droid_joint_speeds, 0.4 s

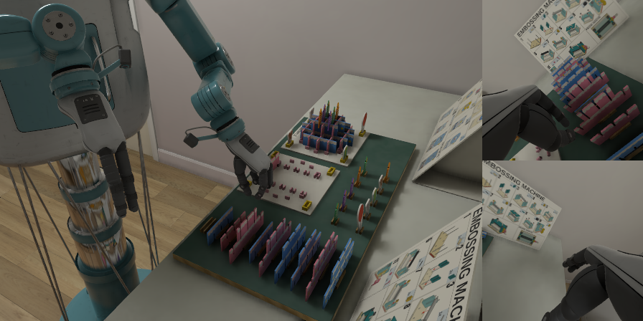R joints 93 12 -93 101 -127 87 -89, 473 19 330, 0 0 -100, 100 0 0, 96, tips 15 -12 123, 21 106 124, 4 106 125. L joints -9 32 -15 124 -4 -83 60, 358 315 112, -1 0 -100, -85 -53 1, 1, tips 15 -35 124, 16 -59 126, 6 -44 74. Torso joints 457. Base. Camera 1008 -53 710, -73 38 -56, 48 88 -3

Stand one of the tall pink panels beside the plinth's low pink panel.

[0.00, 0.00, 0.00, 0.00, 0.00, 0.00, 0.00, 0.00, 0.000, 0.000, 0.000, 0.000, 0.000, 0.000, 0.000, 0.000, 0.000, 0.45, -0.26, -0.30, -0.33, -0.13, -0.11, -0.04, 0.98, 0.000, 0.000, 0.000, 0.000, 0.000, 0.000, 0.000, 0.000, 0.000, 0.001, 0.000, 0.000, 0.000]
